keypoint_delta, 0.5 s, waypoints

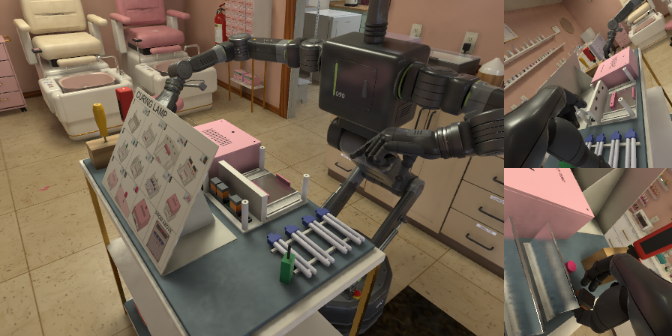R -306 523 1099, -20 98 -8, -25 -13 -96, 32, tips 15 24 124, 24 71 125, 6 70 125, -10 40 63, -22 39 57. L 272 373 611, -37 91 20, 80 42 -43, 65, tips 15 9 124, 15 -99 126, 6 -43 74, -10 -40 66, -22 -39 60. Base. Camera 577, 1 53 85, 100 -2 0

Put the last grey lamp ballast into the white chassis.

R489498483522496530523512538t500500500i500500500m500500500r500500502l501500502 L500500500497498502504502498t500500500i500497499m500499499r500500500l500500500 B500500500
